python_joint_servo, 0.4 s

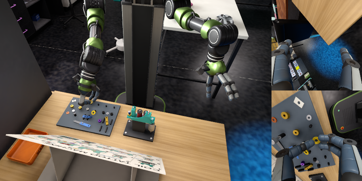R joints -17 -10 91 -31 -50 -131, 449 -155 873, 3 -1 -100, -95 31 -3, 8, tips 0 -14 129, 12 12 131, -12 11 130. L joints 29 -16 118 0 -97 0, 413 403 1009, 61 33 -72, -63 -34 -70, 126, tips 0 75 145, 12 -74 147, -12 -74 147. Torso joints 816. Base. Camera 952 165 1533, -68 -13 -72, -20 98 1
right.servo_j([-0.300, -0.167, 1.589, -0.535, -0.867, -2.291])
right.gripper.move(0.008)
right.move_thumb(0.000, -0.014, 0.129)
right.move_index(0.012, 0.012, 0.131)
right.move_middle(-0.012, 0.011, 0.130)
left.servo_j([0.501, -0.284, 2.056, -0.002, -1.700, -0.003])
left.gripper.move(0.126)
left.move_thumb(0.000, 0.075, 0.145)
left.move_index(0.012, -0.074, 0.147)
left.move_middle(-0.012, -0.074, 0.147)
torso.move(0.816)
base.move(0.000, 0.000, 0.000)

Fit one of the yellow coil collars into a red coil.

right.servo_j([-0.315, -0.165, 1.613, -0.536, -0.903, -2.283])
right.gripper.move(0.000)
right.move_thumb(0.000, -0.011, 0.128)
right.move_index(0.012, 0.008, 0.129)
right.move_middle(-0.012, 0.009, 0.129)
